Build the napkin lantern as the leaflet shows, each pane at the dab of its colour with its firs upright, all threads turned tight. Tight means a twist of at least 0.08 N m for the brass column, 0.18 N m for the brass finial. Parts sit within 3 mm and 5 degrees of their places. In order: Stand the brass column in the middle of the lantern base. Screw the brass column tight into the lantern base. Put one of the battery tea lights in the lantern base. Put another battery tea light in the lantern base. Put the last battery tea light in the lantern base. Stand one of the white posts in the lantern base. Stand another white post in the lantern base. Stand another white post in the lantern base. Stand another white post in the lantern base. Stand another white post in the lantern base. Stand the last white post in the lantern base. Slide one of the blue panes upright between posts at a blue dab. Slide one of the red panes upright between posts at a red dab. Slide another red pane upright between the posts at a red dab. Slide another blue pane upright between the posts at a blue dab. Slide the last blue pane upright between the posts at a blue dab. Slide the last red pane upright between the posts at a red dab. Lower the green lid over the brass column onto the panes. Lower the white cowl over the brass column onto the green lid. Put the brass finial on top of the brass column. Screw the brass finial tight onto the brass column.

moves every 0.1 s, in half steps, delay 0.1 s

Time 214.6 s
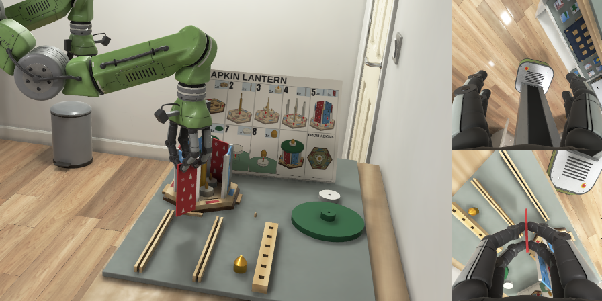C522 R484618529499600499435500576000t518493646i518507646m482508646r482493646e410571522 L399608632500600500565500424126t518574647i518426647m482426647r482574647e331565603

R546506587502540498500
R543506580502538500500
R536504567502532498500
R528502554502526498500
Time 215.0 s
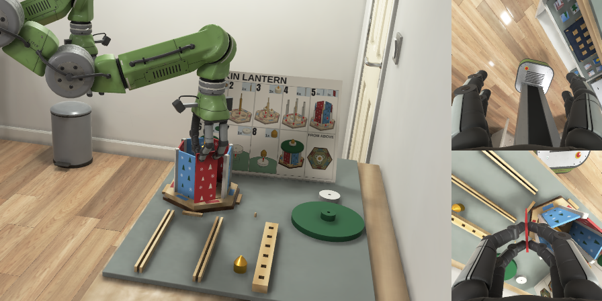C522 R494619546499600499459501591000t518493646i518507646m482508646r482493646e420570528 L399608633500600500565500424126t518574647i518426647m482426647r482574647e331565603

R518502533502518498500
R509500517
R501504504500502500500
R498506500
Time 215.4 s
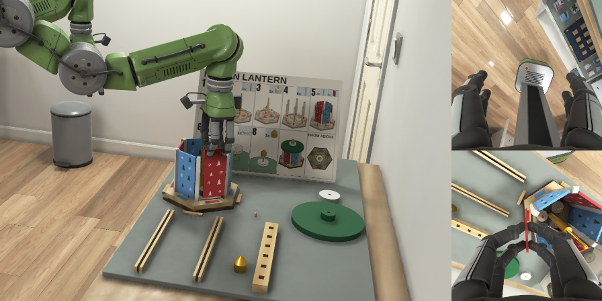C522 R497620551500600499467501594000t518493646i518507646m482508646r482493646e424569531 L399608633500600500565500424126t518574647i518426647m482426647r482574647e330565603

R498506500
R498504500
R498502498
R498502498
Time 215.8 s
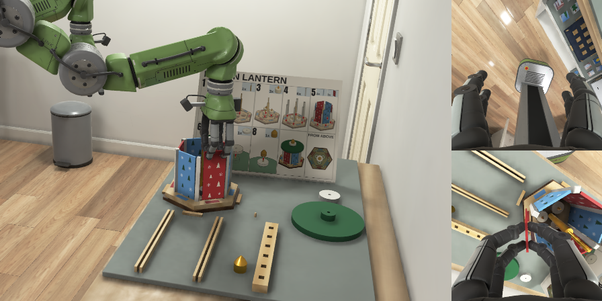C522 R497621551500600499466500594000t518493646i518507646m482508646r482493646e423570531 L399608633500600500565500424126t518574647i518426647m482426647r482574647e331565603

hold
R498500500
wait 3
R498498500
R497500505
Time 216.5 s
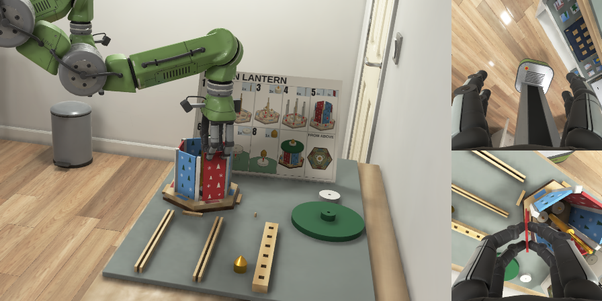C522 R497622551500600499466500594000t518493646i518507646m482508646r482493646e423570531 L399608633500600500565500424126t518574647i518426647m482426647r482574647e331565603

R496500511
R494500511
R494500511
R494500509
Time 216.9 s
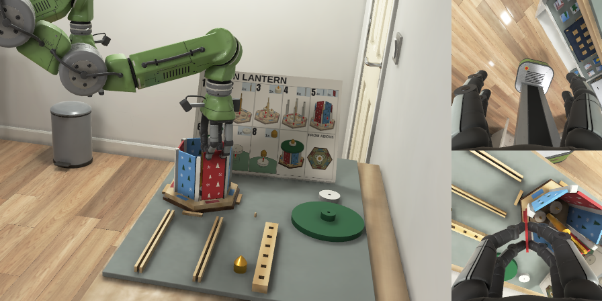C522 R496622554500600499466501594000t518493646i518507646m482508646r482493646e423570531 L399608633500600500565500424126t518574647i518426647m482426647r482574647e331565603

R496498511500502502500
R495502509
R497506505500500500500
R496510501
